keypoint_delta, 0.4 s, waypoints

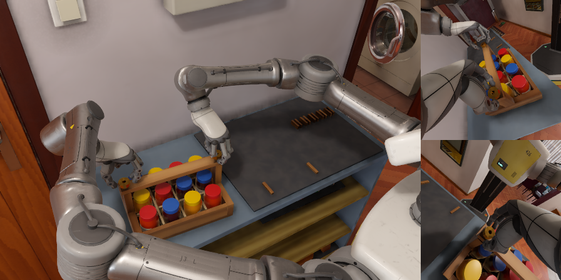R 30 768 782, 0 100 0, 61 0 -79, 38, tips 14 24 134, 26 78 135, 7 78 135, -11 44 71. L -224 769 670, 0 100 0, -85 0 -52, 38, tips 14 -24 134, 26 -78 135, 6 -78 135, -11 -43 71. Base. Camera 944, 1 68 74, 100 -2 0

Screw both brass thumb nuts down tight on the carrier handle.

R500500500503500496497500503t500500499m500500500r500500500 L500499497512500506490500492t501493500i500508500m500508500r500500500 B500500500
